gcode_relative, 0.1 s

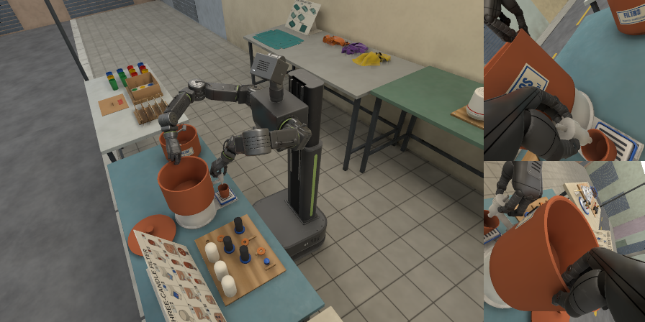R 581 -47 984, 29 2 -96, -6 100 1, 1, tips 12 30 104, 20 43 106, 5 43 105, -9 36 47, -18 35 43. L 406 46 891, -1 1 -100, -94 33 1, 24, tips 13 -22 104, 20 -58 105, 5 -59 105, -8 -34 52, -18 -33 48. Base. Camera 632 1046 1858, -25 -71 -66, -90 41 -11

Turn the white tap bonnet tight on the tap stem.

T1 G91 G1 X0.0 Y0.0 Z0.0 A0.0 B0.0 C0.0 S0.0
T2 G91 G1 X0.0 Y0.0 Z0.0 A-0.1 B-0.1 C-3.5 S9.5
T2 M100 (thumb) 0.1 9.5 2.9
T2 M100 (index) 0.2 -5.6 1.5
T2 M100 (middle) -0.3 -4.7 1.6
T2 M100 (ring) 0.0 0.0 1.1
T2 M100 (little) -0.1 0.0 1.0
